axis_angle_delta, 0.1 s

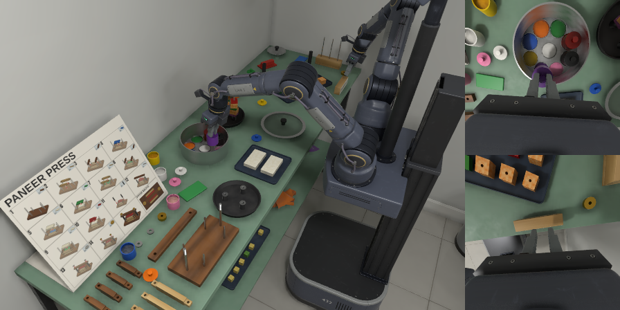R 245 -539 97, 21 -2 -98, -13 -99 0, 22. L 596 242 137, 20 -5 -98, -24 -97 0, 13. Base. Camera 15 1279 1067, 32 -68 -66, -90 -44 1

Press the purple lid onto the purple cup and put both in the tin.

right position: 0.0 0.0 0.0
left position: -0.1 0.1 -0.8; gripper: 0.0
